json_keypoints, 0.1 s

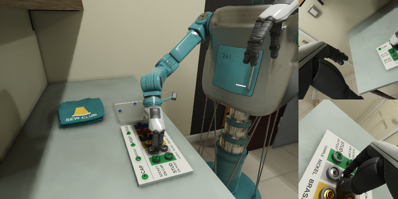R 560 29 28, 2 4 -100, 52 85 4, 0, tips 14 37 124, 16 57 125, 6 44 72. L 398 222 349, 0 0 -100, -100 0 0, 96, tips 15 12 123, 21 -106 124, 4 -106 125. Base. Camera 866 431 429, -51 -76 -41, -83 56 0
{"right": {"points": [557.3, 24.8, 148.1, 554.5, 20.6, 27.8, 565.0, 37.7, 28.7], "thumb": [14.4, 37.1, 123.9], "index": [15.9, 57.2, 125.3], "middle": [5.9, 43.8, 72.0]}, "left": {"points": [398.4, 221.5, 469.4, 340.3, 221.5, 349.4, 456.3, 221.5, 349.3], "thumb": [15.2, 12.0, 123.1], "index": [21.2, -105.7, 124.2], "middle": [4.1, -106.2, 125.3]}, "base": [0.0, 0.0, 0.000]}

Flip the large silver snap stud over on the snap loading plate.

{"right": {"points": [556.1, 25.4, 152.2, 553.2, 21.2, 31.9, 563.8, 38.4, 32.7], "thumb": [15.7, 43.0, 123.5], "index": [16.8, 52.5, 124.7], "middle": [5.9, 43.7, 69.9]}, "left": {"points": [398.0, 221.6, 469.5, 340.0, 221.6, 349.5, 456.0, 221.6, 349.5]}, "base": [-0.1, 0.0, 0.000]}
